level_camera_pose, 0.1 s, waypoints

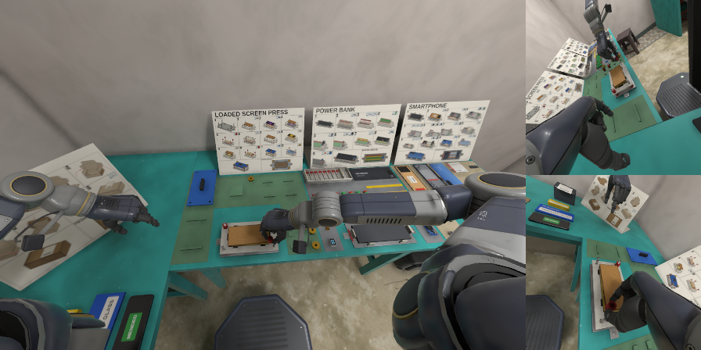R 26 567 216, -8 98 -16, -89 0 45, 3, tips 16 35 124, 15 62 125, 7 44 63, -10 41 57, -22 41 52. L -367 497 224, 0 100 1, -97 1 -25, 51, tips 15 -2 124, 15 -92 126, 6 -44 74, -10 -40 66, -21 -39 59. Base. Camera 666, 0 76 65, 100 0 0
R507642304492598484411500545003t500500500i500500500m500500500r500500500l500500500 L408624306500600501403501475051t500500500i500500500m500500500r500500500l500500500 B500500500

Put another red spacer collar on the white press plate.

R487642302492598484410500543000t501510497i502490497m500501499r500501499 L408624306501600500404501473051t500501500l499500499
